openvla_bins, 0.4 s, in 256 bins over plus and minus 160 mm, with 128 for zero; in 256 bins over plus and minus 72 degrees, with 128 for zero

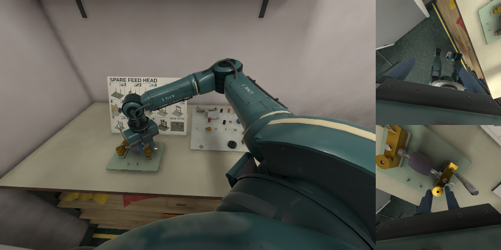R -168 102 520, 0 77 63, 75 -42 52, 31. L -316 127 107, 0 77 64, 74 -43 51, 110. Base. Head -42 40. Camera 1331, 0 -77 -64

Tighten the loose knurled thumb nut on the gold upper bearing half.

128 128 128 128 127 126 0 128 128 128 128 128 128 255 128 128 128 128 128
